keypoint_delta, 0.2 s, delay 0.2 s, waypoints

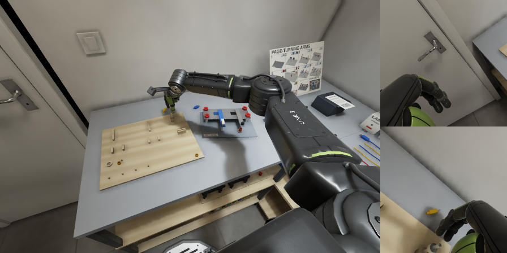R -92 473 585, 1 100 0, -40 0 92, 26, tips 15 27 124, 23 67 125, 6 68 125, -10 40 66, -21 39 60. L -540 231 129, 0 100 1, 40 0 -92, 33, tips 15 -23 124, 24 -70 125, 6 -71 125, -10 -40 66, -21 -39 60. Base. Head -23 46. Camera 573, 0 72 70, 100 0 0

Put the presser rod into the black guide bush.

R499521500502500498498499506t500499500m500500500r500501499l500500500 L500500500501501496497500504t500500500i500499500m500500500r500500500l500500500 B500501500
